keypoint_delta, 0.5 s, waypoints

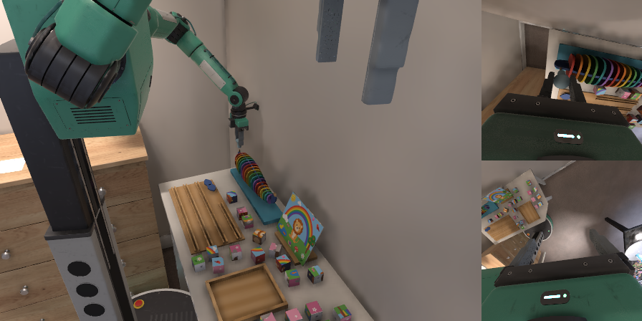R 96 88 309, 0 100 0, 11 0 -99, 110. L -18 720 1363, 0 100 0, 35 0 -94, 30. Base. Camera 889, -1 52 86, 100 2 0

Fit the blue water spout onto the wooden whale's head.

R500500500500500500500500500 L501516502488500528510500471 B500500500
